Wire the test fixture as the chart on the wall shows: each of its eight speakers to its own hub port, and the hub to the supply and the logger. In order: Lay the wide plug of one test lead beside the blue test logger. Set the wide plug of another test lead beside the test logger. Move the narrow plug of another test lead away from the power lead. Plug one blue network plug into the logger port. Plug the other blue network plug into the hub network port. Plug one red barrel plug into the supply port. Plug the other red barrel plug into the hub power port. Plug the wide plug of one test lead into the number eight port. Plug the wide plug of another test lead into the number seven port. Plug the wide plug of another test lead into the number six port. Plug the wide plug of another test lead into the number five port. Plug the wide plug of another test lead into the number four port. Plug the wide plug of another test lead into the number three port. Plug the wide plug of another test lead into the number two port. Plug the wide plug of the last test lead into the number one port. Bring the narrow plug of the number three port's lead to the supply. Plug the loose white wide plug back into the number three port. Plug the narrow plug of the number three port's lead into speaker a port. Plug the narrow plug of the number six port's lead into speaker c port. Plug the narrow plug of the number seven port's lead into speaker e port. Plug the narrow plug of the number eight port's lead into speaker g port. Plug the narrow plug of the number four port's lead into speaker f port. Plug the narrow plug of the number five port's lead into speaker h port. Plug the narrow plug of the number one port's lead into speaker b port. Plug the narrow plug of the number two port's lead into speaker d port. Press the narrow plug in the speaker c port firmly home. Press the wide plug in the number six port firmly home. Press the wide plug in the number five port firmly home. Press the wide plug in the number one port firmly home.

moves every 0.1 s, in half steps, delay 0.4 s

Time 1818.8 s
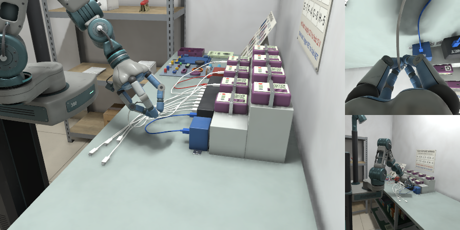C526 R486591441553576462585453526005t500496657i512500660m500520656r487500659e410487458

R494530472502520501500
R493526487500510500500e517522506
R496524500e513518509
R495522504
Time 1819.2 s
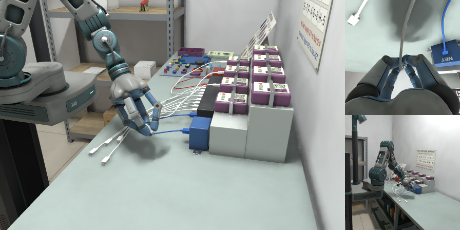C526 R483599429541576450589454504005t500496657i512500660m500520656r487500659e419491460

R497522505500500500500
R496520507
R496518507
R497516505
